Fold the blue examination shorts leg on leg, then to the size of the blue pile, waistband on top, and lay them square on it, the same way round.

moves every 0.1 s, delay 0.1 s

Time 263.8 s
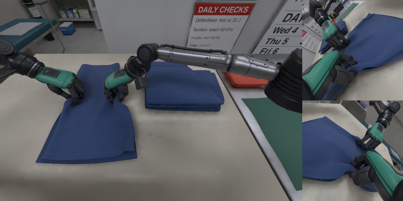C549 R467591329490600500400490500000t518544621i524559626m504559625r487555622l472556609e571539295 L426592328508600500400508500000t517456622i530445624m504442624r488446622l473444609e376543251 E500536

R500503499m500488495r500498499l500499500 Li492519491
Ri496476489l500499500 Li499523490
Ri499475489
hold
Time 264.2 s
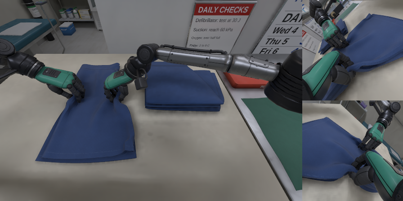C549 R467591328490600500400490499000t516544621i519559626m503558625r487553622l472555609e571539295 L426592328508600500400508500000t514455621i521441625m503442625r488447622l473445609e376543252 E500536

Lt506468481m502512495l500501500
Rr500498500 L500501500
Rl500499500
Rt504533481 Lr500501500
R501501500500500500500 L500500500
R501499500m501488495 L500498500
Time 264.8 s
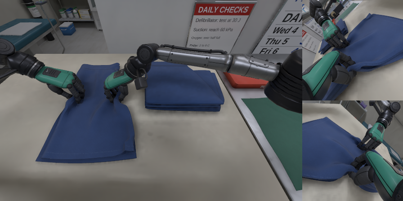C549 R467591329490600500401490500000t516544622i521559626m503558625r487553622l472554609e571539295 L426592329508600500400508500000t515455622i524441625m504442625r488447622l473446609e376543251 E500536

R501497500500500501500i498474488m501487494 L499495500501500499500t505468480i495523489
R501495500501500501500t504533480 L499493500501500498500
R501492500501500502500 L499492499501500498500
R501490500501500502500 L500491499501500498500i495523490
